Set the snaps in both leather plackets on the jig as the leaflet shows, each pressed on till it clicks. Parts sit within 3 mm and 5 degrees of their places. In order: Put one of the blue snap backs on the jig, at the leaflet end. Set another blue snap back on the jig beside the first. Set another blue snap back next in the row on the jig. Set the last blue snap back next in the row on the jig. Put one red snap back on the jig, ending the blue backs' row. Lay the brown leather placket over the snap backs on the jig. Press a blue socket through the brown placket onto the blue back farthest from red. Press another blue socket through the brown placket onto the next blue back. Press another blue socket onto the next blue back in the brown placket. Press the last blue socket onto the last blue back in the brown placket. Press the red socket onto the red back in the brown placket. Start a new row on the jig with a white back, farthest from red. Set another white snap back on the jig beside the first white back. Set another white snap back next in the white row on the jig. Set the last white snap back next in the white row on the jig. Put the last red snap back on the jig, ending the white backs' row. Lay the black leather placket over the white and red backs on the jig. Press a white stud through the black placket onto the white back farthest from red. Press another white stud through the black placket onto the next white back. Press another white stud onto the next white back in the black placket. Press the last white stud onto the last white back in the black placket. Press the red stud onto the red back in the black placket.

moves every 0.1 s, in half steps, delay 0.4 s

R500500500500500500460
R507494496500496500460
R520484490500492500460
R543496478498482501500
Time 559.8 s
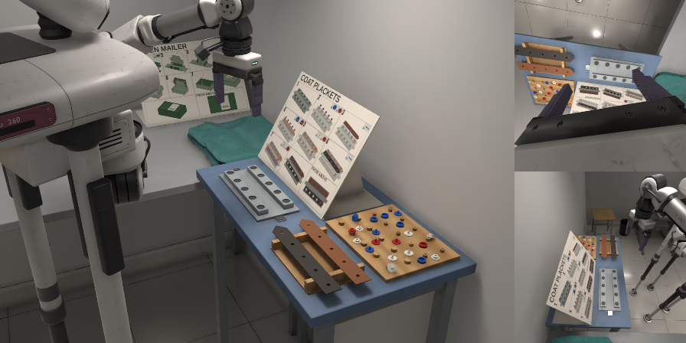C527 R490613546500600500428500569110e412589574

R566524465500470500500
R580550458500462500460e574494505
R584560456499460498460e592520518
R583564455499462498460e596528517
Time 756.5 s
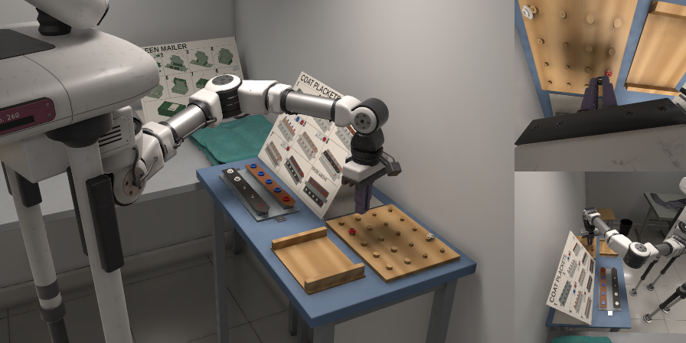C527 R557668526501600500429501429010e477613570

R405502567
R406502569499504503500
R406502569501506502500
R406500569501506502500
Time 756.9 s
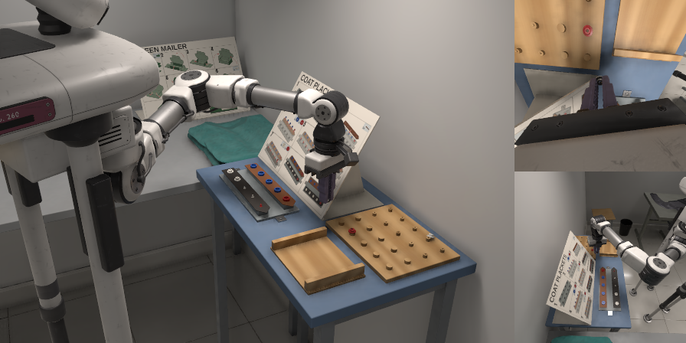C527 R537668539501600500426501433010e457613580

R406500569500506500500
R408500568498506501500
R408502568500506500500
R410508567501506502500
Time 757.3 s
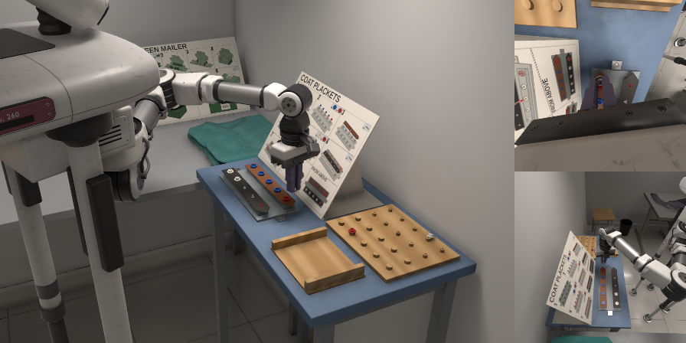C527 R519668553500600500424500435010e434614584

R415516564
R441530545
R469538522500502500500e467528493
R492532505e490526499
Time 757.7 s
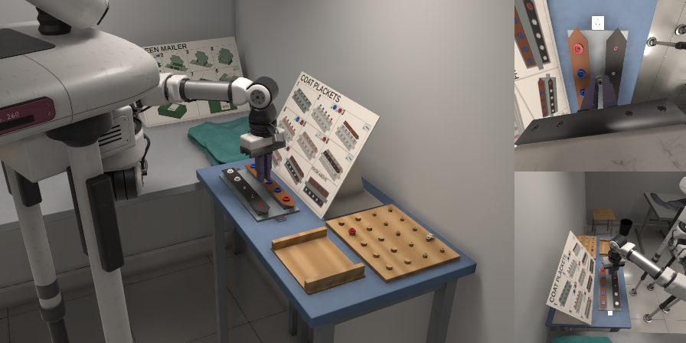C527 R500668566501600500421500438010e411617583

R499518503
hold
R500502500
hold
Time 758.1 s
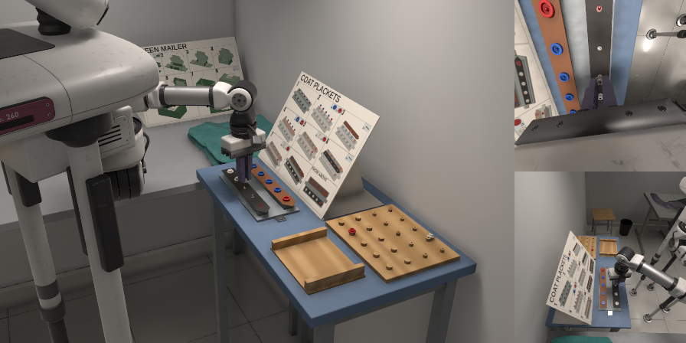C527 R492675572500600500420500440010e402622581

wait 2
R502506499
R502510499
R500512500
R500510500
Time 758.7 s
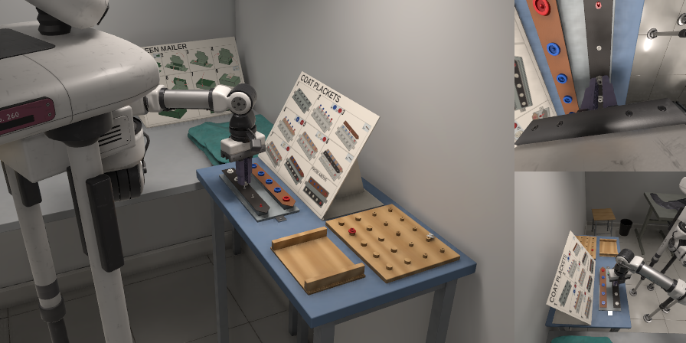C527 R492676573500600500420500440010e402622581

R500508500
R500510500
R498516501
R498520501
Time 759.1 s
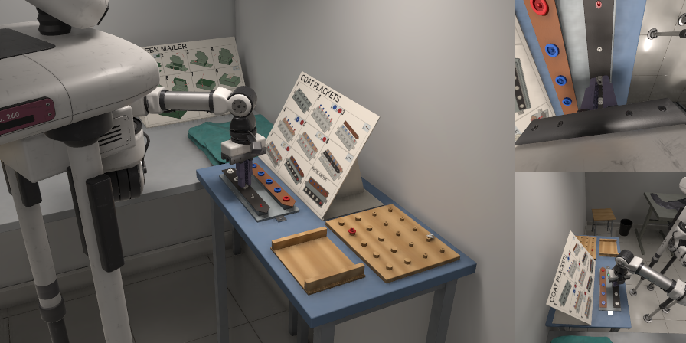C527 R492678573500600500420500440010e402623581

R498530501
R498536501
R498538501
R498542501
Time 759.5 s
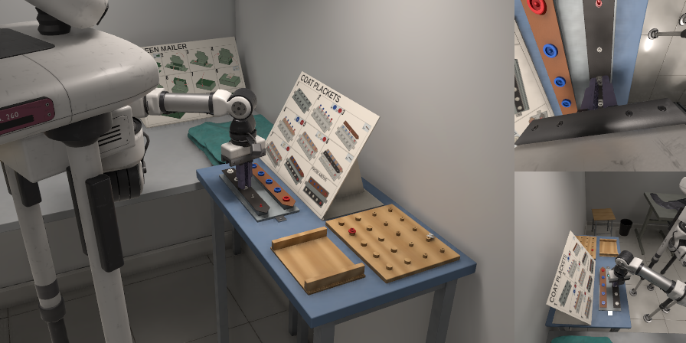C527 R492679573501600500420501440010e402624581

hold
hold
R500522500
R500504500498500504510
R500500500499500503507
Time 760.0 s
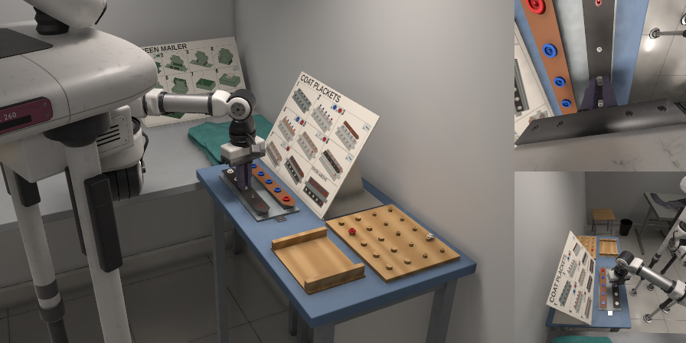C527 R492679573501600501420502440010e402624581

hold
R499500498
hold
hold
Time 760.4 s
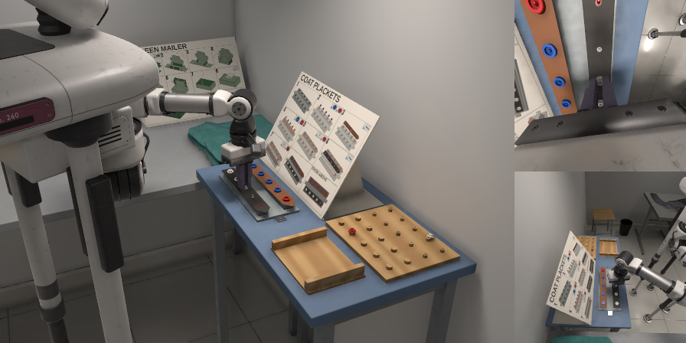C527 R492679573500600500420500440010e402624581

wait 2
R500488500
R503472498
R517452487499508498500
R537446469499518498500
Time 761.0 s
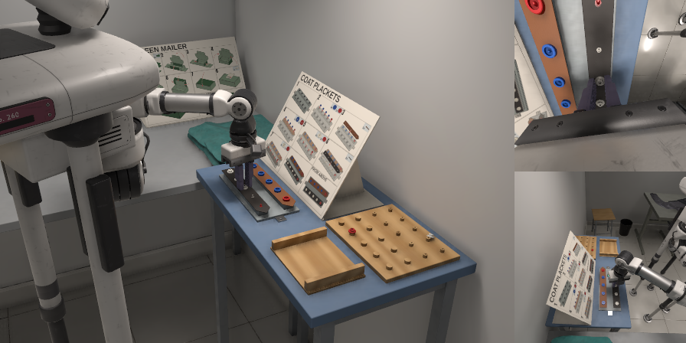C527 R492679572500600500420500440017e402623581

R562458449500530496500
R580478432500538496500
R589492424498544494500
R591498423500544493500
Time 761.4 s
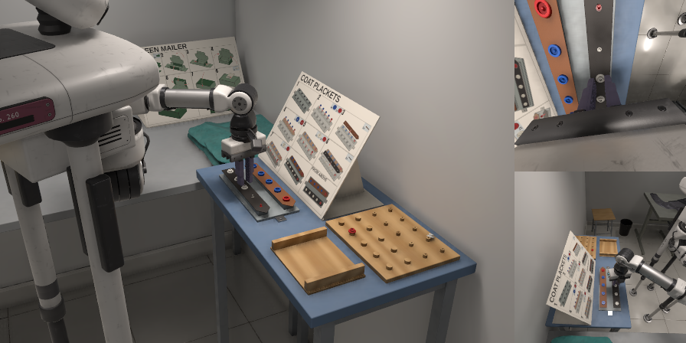C527 R494672571501600500418500442017e406620582

R592500425500544493500
R595500425500544493500
R599500432500544493500
R601500438502544492500
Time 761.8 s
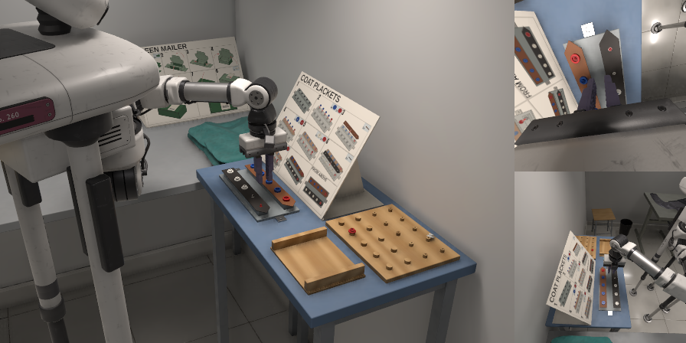C527 R510668558504600499406503466017e424618585

R606500447502544492500
R610500454504546491500
R613500461504544491500
R615498465504544491500
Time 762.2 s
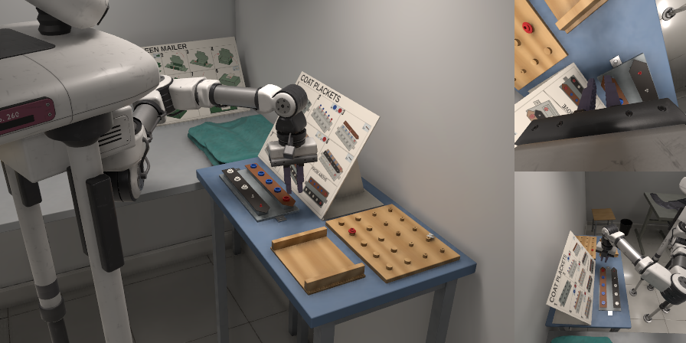C527 R529668543507600498400507496017e446618583

R616498466504544491500
R617498468505544490500
R616500469505542490500
R614500468505542490500
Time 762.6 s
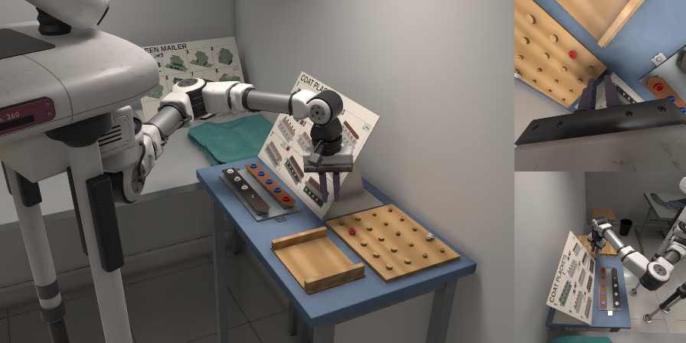C527 R551668534511599497404512526017e467619577

R616500466505544490500
R616502466507544488500
R613514469507540488500
R602528473508536490500
